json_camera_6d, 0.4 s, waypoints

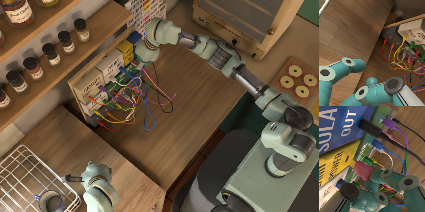R -83 -172 1256, -37 35 86, 68 74 -1, 12, tips 0 27 99, 6 3 145, -7 4 145. L -223 204 1051, -29 -17 94, -33 -91 -27, 29, tips 0 -29 102, 17 -9 146, -17 -9 146. Base. Camera 1333, 2 -45 -89
{"right": {"position": [-0.083, -0.172, 1.256], "rotation": [0.637, -0.578, 0.511, 0.676, 0.737, -0.010], "gripper": 0.012, "thumb": [0.000, 0.027, 0.099], "index": [0.006, 0.003, 0.145], "middle": [-0.007, 0.004, 0.145]}, "left": {"position": [-0.223, 0.204, 1.051], "rotation": [-0.899, 0.386, -0.208, -0.327, -0.906, -0.269], "gripper": 0.029, "thumb": [0.000, -0.029, 0.102], "index": [0.017, -0.009, 0.146], "middle": [-0.017, -0.009, 0.146]}, "base": [0.000, 0.000, 0.000]}

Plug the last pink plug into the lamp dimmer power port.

{"right": {"position": [-0.086, -0.175, 1.256], "rotation": [0.649, -0.603, 0.465, 0.678, 0.735, 0.006], "gripper": 0.000, "thumb": [0.000, 0.028, 0.100], "index": [-0.003, 0.001, 0.140], "middle": [0.000, 0.003, 0.141]}, "left": {"position": [-0.223, 0.203, 1.051], "rotation": [-0.899, 0.386, -0.208, -0.327, -0.906, -0.269], "gripper": 0.029, "thumb": [0.000, -0.029, 0.102], "index": [0.016, -0.009, 0.146], "middle": [-0.017, -0.010, 0.146]}, "base": [0.000, 0.000, 0.000]}
